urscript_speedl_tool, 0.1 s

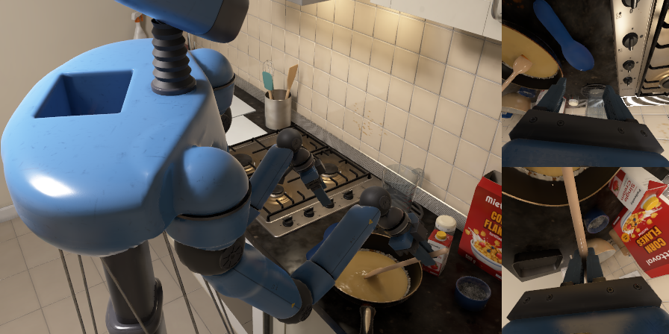R 437 878 907, 67 73 -12, 44 -27 86, 12. L 208 899 1217, 49 87 2, -4 0 100, 70. Base. Camera 1066, -1 55 84, 100 2 0

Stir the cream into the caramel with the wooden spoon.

speedl(in_tool([0.094, 0.131, -0.029, 0.00, 0.00, 0.00]), a=5) # right
rq_move(255) # right
speedl(in_tool([0.000, 0.000, 0.000, 0.00, 0.00, 0.00]), a=5) # left
rq_move(65) # left
set_base([0.000, 0.000, 0.00])
